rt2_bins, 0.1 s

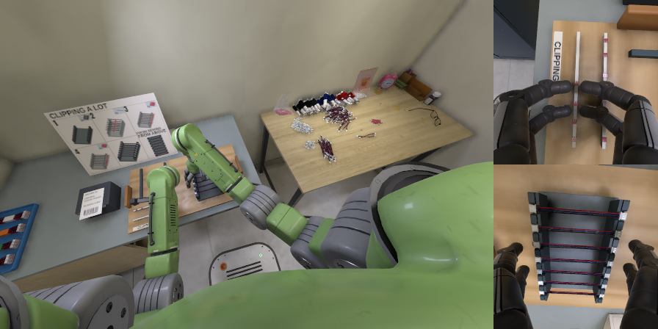R 478 74 66, 0 0 -100, -17 99 0, 126, tips 18 -79 144, 18 79 144, -18 78 144, -18 -78 144. L 382 295 26, -5 47 -88, 100 9 -1, 8, tips 18 12 131, 18 -12 131, -18 -12 130, -18 13 131. Base. Camera 99 -16 713, 51 -14 -85, -25 -97 0

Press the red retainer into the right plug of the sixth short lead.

0 128 128 126 128 128 128 0 128 128 128 128 128 128 128 128 128 128 128 128 128 127 127 128 128 130 239 128 128 128 128 128 128 128 128 128 128 128 128 128 128 128
